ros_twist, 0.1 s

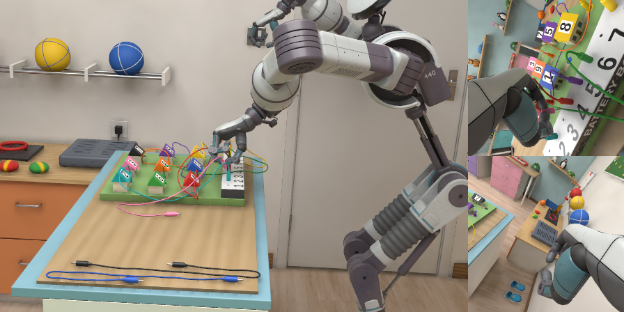R 525 -450 401, 0 0 -100, 100 0 0, 8, tips 24 39 134, 26 79 135, 9 55 93. L 605 250 105, 13 53 -84, -97 22 -1, 0, tips 24 -44 133, 27 -71 136, 9 -55 80. Base. Camera 419 2121 688, 8 -96 -28, -99 -9 5

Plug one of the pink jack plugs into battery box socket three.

right_twist: {linear: {x: 0.000, y: 0.000, z: 0.000}, angular: {x: 0.00, y: 0.00, z: 0.00}}
right_gripper: {position: 0.008}
right_thumb: {thumb_x: 0.000, thumb_y: 0.000, thumb_z: 0.000}
right_index: {index_x: 0.000, index_y: 0.000, index_z: 0.000}
right_middle: {middle_x: 0.000, middle_y: 0.000, middle_z: 0.000}
left_twist: {linear: {x: -0.035, y: 0.041, z: -0.007}, angular: {x: 0.00, y: 0.00, z: 0.00}}
left_gripper: {position: 0.000}
left_thumb: {thumb_x: 0.000, thumb_y: 0.000, thumb_z: 0.000}
left_index: {index_x: 0.000, index_y: 0.000, index_z: 0.000}
left_middle: {middle_x: 0.000, middle_y: 0.000, middle_z: 0.000}
cmd_vel: {linear: {x: 0.000, y: 0.000}, angular: {z: 0.00}}
